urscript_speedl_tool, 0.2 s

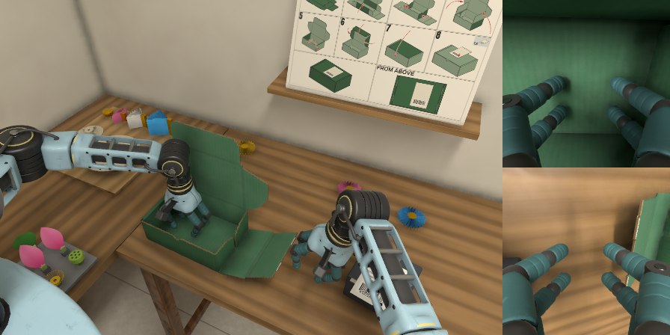R 109 673 454, -29 94 16, -83 -33 45, 35, tips 18 -26 131, 19 25 131, -19 25 131, -19 -26 131. L -183 733 622, 0 100 0, -89 0 46, 45, tips 19 32 130, 19 -29 130, -19 -29 130, -19 31 130. Base. Camera 1509, -2 66 75, 100 3 0

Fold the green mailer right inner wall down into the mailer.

speedl(in_tool([0.008, 0.051, 0.105, -1.08, -0.01, 0.02]), a=5) # right
rq_move(150) # right
set_thumb([0.000, -0.012, 0.000]) # right
set_index([0.000, 0.014, 0.000]) # right
set_middle([0.000, 0.015, 0.000]) # right
set_ring([0.000, -0.012, 0.000]) # right
speedl(in_tool([0.000, 0.002, 0.000, 0.00, 0.00, 0.00]), a=5) # left
rq_move(123) # left
set_thumb([0.000, 0.000, 0.000]) # left
set_index([0.000, 0.000, 0.000]) # left
set_middle([0.000, 0.000, 0.000]) # left
set_ring([0.000, 0.000, 0.000]) # left
set_base([0.000, 0.000, 0.00])
